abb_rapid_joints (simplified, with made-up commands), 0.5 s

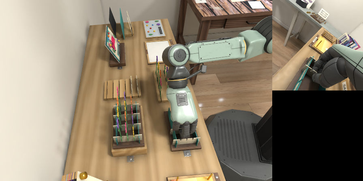R joints -25 17 78 41 -89 -80, 469 336 47, -4 6 -100, -28 96 7, 2, tips 19 46 148, 30 67 149, 9 67 149, -14 51 68. Torso joints 740. Base. Camera 532 702 658, 18 -63 -75, -98 -21 -6
MoveAbsJ [-24.9,16.9,77.8,40.7,-89.0,-79.9], v10, fine, tool0;
g_MoveTo 1.6;
Set_thumb [19.2,46.0,148.2];
Set_index [30.2,66.7,149.3];
Set_middle [8.6,66.6,149.0];
Set_ring [-13.5,50.8,67.8];
Set_torso [739.7];
Set_base [0.0,0.0,0.0];

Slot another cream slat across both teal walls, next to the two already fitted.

MoveAbsJ [-23.2,15.7,86.7,39.6,-90.8,-70.1], v100, fine, tool0;
g_MoveTo 13.2;
Set_thumb [19.3,40.4,148.2];
Set_index [30.1,71.7,149.3];
Set_middle [8.6,72.4,150.0];
Set_ring [-13.5,48.3,79.0];
Set_base [-0.1,0.0,0.0];
